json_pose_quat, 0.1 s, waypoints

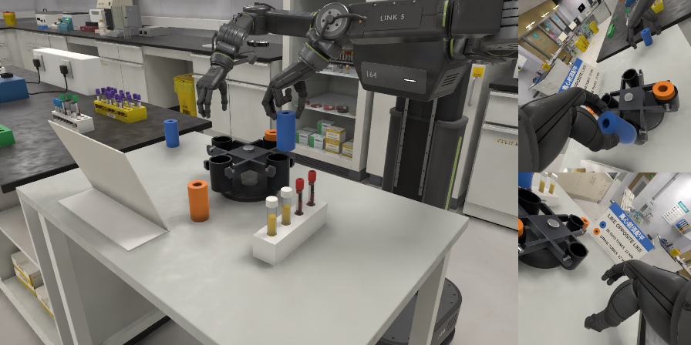R 494 -302 946, 0 0 -100, 97 26 0, 64, tips 13 1 104, 20 78 105, 6 78 105, -8 34 55, -18 33 50. L 518 -4 1003, -1 0 -100, -71 71 1, 35, tips 13 -15 104, 20 -62 105, 5 -63 105, -8 -36 48, -18 -35 43. Base. Camera 1102 586 1241, -59 -69 -41, -75 66 -1
{"right": {"position": [0.494, -0.302, 0.946], "rotation": [0.001, 0.609, 0.793, -0.001], "gripper": 0.064, "thumb": [0.013, 0.001, 0.104], "index": [0.020, 0.078, 0.105], "middle": [0.006, 0.078, 0.105], "ring": [-0.008, 0.034, 0.055], "little": [-0.018, 0.033, 0.050]}, "left": {"position": [0.518, -0.004, 1.003], "rotation": [0.004, 0.381, -0.924, -0.002], "gripper": 0.035, "thumb": [0.013, -0.015, 0.104], "index": [0.020, -0.062, 0.105], "middle": [0.005, -0.063, 0.105], "ring": [-0.008, -0.036, 0.048], "little": [-0.018, -0.035, 0.043]}, "base": [0.000, 0.000, 0.000]}

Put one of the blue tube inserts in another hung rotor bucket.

{"right": {"position": [0.527, -0.471, 0.923], "rotation": [0.002, 0.609, 0.793, 0.002], "little": [-0.018, 0.032, 0.049]}, "left": {"position": [0.530, -0.014, 0.997], "rotation": [0.002, 0.382, -0.924, -0.002], "gripper": 0.021, "thumb": [0.014, -0.023, 0.103], "index": [0.020, -0.059, 0.105], "middle": [0.005, -0.059, 0.104], "little": [-0.018, -0.035, 0.044]}, "base": [0.000, 0.000, -0.001]}
